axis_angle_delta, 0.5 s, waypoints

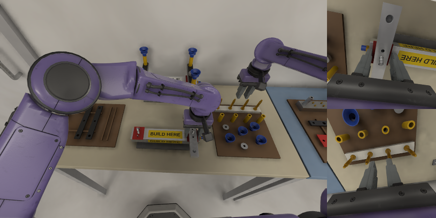R 563 -374 969, 0 0 -100, 9 100 0, 24. L 414 -137 923, 0 1 -100, 9 100 1, 42. Base. Camera 125 -4 1463, 61 -3 -79, -5 -100 0

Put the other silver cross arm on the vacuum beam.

right position: 0.0 0.0 0.0
left position: 1.4 6.9 7.0; rotation: -0.66 -0.19 0.73 0.7
base: 0.0 0.0 0.0
